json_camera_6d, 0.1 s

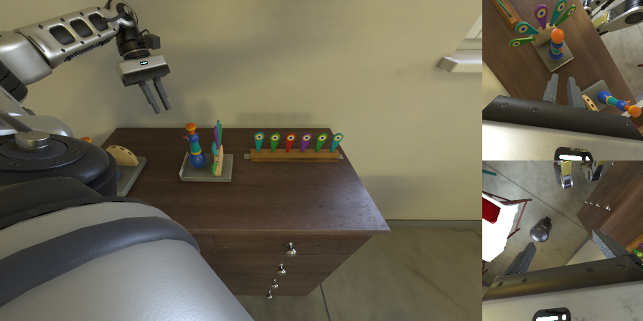R 308 100 29, 0 72 69, -71 -48 51, 110. L -217 -146 511, 31 87 38, -71 48 -51, 19. Base. Head 45 44. Camera 444, 0 -72 -69
{"right": {"position": [0.308, 0.100, 0.029], "rotation": [-0.702, 0.492, -0.516, -0.713, -0.485, 0.507], "gripper": 0.110}, "left": {"position": [-0.217, -0.146, 0.511], "rotation": [0.630, 0.117, -0.768, -0.714, 0.478, -0.512], "gripper": 0.019}, "base": [0.000, 0.000, 0.000], "head": [0.777, 0.763]}

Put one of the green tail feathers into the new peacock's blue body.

{"right": {"position": [0.308, 0.101, 0.029], "rotation": [-0.702, 0.491, -0.516, -0.712, -0.485, 0.507], "gripper": 0.110}, "left": {"position": [-0.157, -0.161, 0.530], "rotation": [0.647, -0.038, -0.761, -0.630, 0.535, -0.562], "gripper": 0.019}, "base": [0.000, 0.000, 0.000], "head": [0.775, 0.763]}
